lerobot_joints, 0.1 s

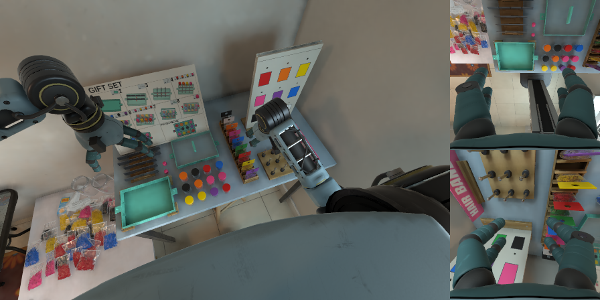R joints -1 18 -9 119 3 -101 -77, 434 -283 158, 27 -20 -94, 4 98 -20, 64, tips 19 -38 131, 19 41 131, -19 41 131, -19 -41 131. L joints 89 50 -88 117 -90 91 -22, 414 156 312, 0 0 -100, 0 -100 0, 112, tips 19 66 131, 19 -66 131, -19 -66 131, -19 66 131. Torso joints 781. Base. Camera 117 -21 724, 47 -16 -87, -32 -95 0
{"right_j1.pos": -1.1, "right_j2.pos": 17.9, "right_j3.pos": -8.7, "right_j4.pos": 119.1, "right_j5.pos": 2.8, "right_j6.pos": -101.3, "right_j7.pos": -76.9, "right_grip.pos": 57, "right_thumb_x.pos": 18.6, "right_thumb_y.pos": -38.4, "right_thumb_z.pos": 131.0, "right_index_x.pos": 18.6, "right_index_y.pos": 41.5, "right_index_z.pos": 131.2, "right_middle_x.pos": -18.6, "right_middle_y.pos": 41.5, "right_middle_z.pos": 131.2, "right_ring_x.pos": -18.6, "right_ring_y.pos": -41.5, "right_ring_z.pos": 131.2, "left_j1.pos": 89.3, "left_j2.pos": 49.5, "left_j3.pos": -88.4, "left_j4.pos": 117.1, "left_j5.pos": -89.9, "left_j6.pos": 91.1, "left_j7.pos": -22.4, "left_grip.pos": 100, "left_thumb_x.pos": 18.6, "left_thumb_y.pos": 66.1, "left_thumb_z.pos": 131.0, "left_index_x.pos": 18.6, "left_index_y.pos": -66.2, "left_index_z.pos": 131.0, "left_middle_x.pos": -18.6, "left_middle_y.pos": -66.2, "left_middle_z.pos": 131.0, "left_ring_x.pos": -18.6, "left_ring_y.pos": 66.2, "left_ring_z.pos": 131.0, "t1.pos": 780.9, "forward.pos": 0.0, "left.pos": 0.0, "turn_left.pos": 0.0}

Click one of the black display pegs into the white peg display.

{"right_j1.pos": -10.7, "right_j2.pos": 21.7, "right_j3.pos": -2.0, "right_j4.pos": 121.4, "right_j5.pos": -2.5, "right_j6.pos": -83.3, "right_j7.pos": -72.6, "right_grip.pos": 38, "right_thumb_x.pos": 18.6, "right_thumb_y.pos": -26.4, "right_thumb_z.pos": 131.0, "right_index_x.pos": 18.6, "right_index_y.pos": 29.5, "right_index_z.pos": 131.2, "right_middle_x.pos": -18.6, "right_middle_y.pos": 29.5, "right_middle_z.pos": 131.2, "right_ring_x.pos": -18.6, "right_ring_y.pos": -29.5, "right_ring_z.pos": 131.2, "left_j1.pos": 89.4, "left_j2.pos": 49.5, "left_j3.pos": -88.4, "left_j4.pos": 117.2, "left_j5.pos": -89.8, "left_j6.pos": 91.2, "left_j7.pos": -22.3, "left_grip.pos": 100, "left_thumb_x.pos": 18.6, "left_thumb_y.pos": 66.1, "left_thumb_z.pos": 131.0, "left_index_x.pos": 18.6, "left_index_y.pos": -66.2, "left_index_z.pos": 131.0, "left_middle_x.pos": -18.6, "left_middle_y.pos": -66.2, "left_middle_z.pos": 131.0, "left_ring_x.pos": -18.6, "left_ring_y.pos": 66.2, "left_ring_z.pos": 131.0, "t1.pos": 780.3, "forward.pos": 0.0, "left.pos": 0.0, "turn_left.pos": 0.0}
